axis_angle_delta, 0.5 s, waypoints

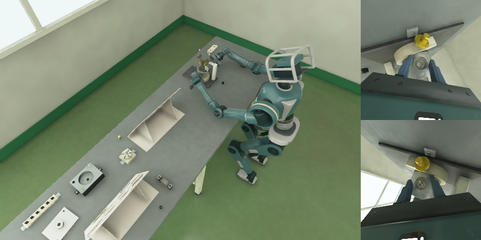R 662 -143 68, 39 72 -57, -84 3 -54, 43. L 665 -23 68, 34 -75 -57, 84 -2 54, 43. Base. Camera -46 1217 1409, 35 -47 -81, -82 -58 -1

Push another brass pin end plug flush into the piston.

right position: 0.0 -1.8 -0.1; rotation: -0.51 0.86 0.00 0.3; gripper: 0.3
left position: 0.1 1.8 -0.1; rotation: 0.71 -0.65 -0.25 0.4; gripper: 0.3
base: 0.0 0.0 0.0
